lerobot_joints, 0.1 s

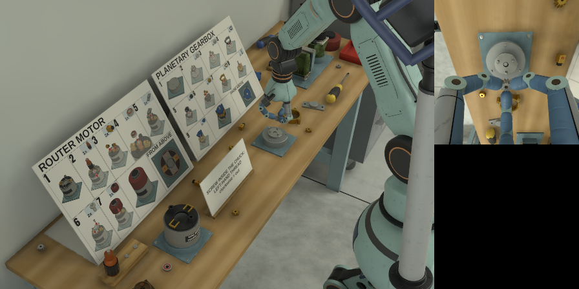R joints 25 27 108 6 38 2, 409 -197 83, -1 1 -100, 85 -53 -1, 14, tips 0 -16 133, 13 7 133, -13 7 133. Torso joints 256. Base. Camera -99 986 1086, 40 -64 -66, -85 -52 0
{"j1.pos": 24.8, "j2.pos": 26.6, "j3.pos": 108.0, "j4.pos": 6.4, "j5.pos": 38.2, "j6.pos": 2.4, "grip.pos": 10, "thumb_x.pos": 0.0, "thumb_y.pos": -15.6, "thumb_z.pos": 132.5, "index_x.pos": 13.0, "index_y.pos": 7.2, "index_z.pos": 132.6, "middle_x.pos": -13.1, "middle_y.pos": 7.2, "middle_z.pos": 132.6, "t1.pos": 255.6, "forward.pos": 0.0, "left.pos": 0.0, "turn_left.pos": 0.0}

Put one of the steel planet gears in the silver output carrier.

{"j1.pos": 24.5, "j2.pos": 28.2, "j3.pos": 108.7, "j4.pos": 6.3, "j5.pos": 35.4, "j6.pos": 2.0, "grip.pos": 0, "thumb_x.pos": 0.0, "thumb_y.pos": -11.3, "thumb_z.pos": 129.7, "index_x.pos": 6.5, "index_y.pos": 4.1, "index_z.pos": 127.9, "middle_x.pos": -6.5, "middle_y.pos": 4.0, "middle_z.pos": 127.9, "t1.pos": 255.6, "forward.pos": 0.0, "left.pos": 0.0, "turn_left.pos": 0.0}
